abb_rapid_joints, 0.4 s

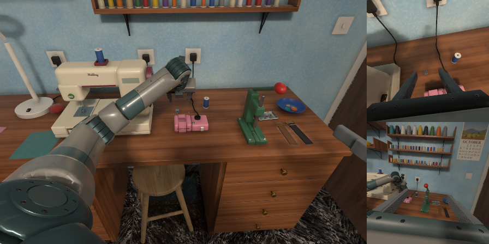R joints 39 19 -18 137 -131 69 14, 584 -18 324, 61 79 -7, 79 -62 -5, 128. L joints 44 53 -24 93 -149 94 53, 706 601 97, 46 40 -79, 67 -74 1, 70. Torso joints 594. Camera 120 59 572, 59 53 -61, 66 -75 0
T_ROB_R: MoveAbsJ [38.8,19.2,-18.3,137.0,-130.9,69.0,14.1], vmax, fine, tool0;
T_ROB_R: g_MoveTo 128.0;
T_ROB_L: MoveAbsJ [44.1,52.5,-24.4,93.5,-149.5,93.6,53.5], vmax, fine, tool0;
T_ROB_L: g_MoveTo 70.1;
Set_torso [593.6];

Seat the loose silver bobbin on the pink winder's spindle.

T_ROB_R: MoveAbsJ [38.6,19.3,-18.2,137.0,-130.7,68.9,13.9], vmax, fine, tool0;
T_ROB_L: MoveAbsJ [47.1,52.3,-28.7,84.0,-147.5,91.4,55.1], vmax, fine, tool0;
Set_torso [594.6];
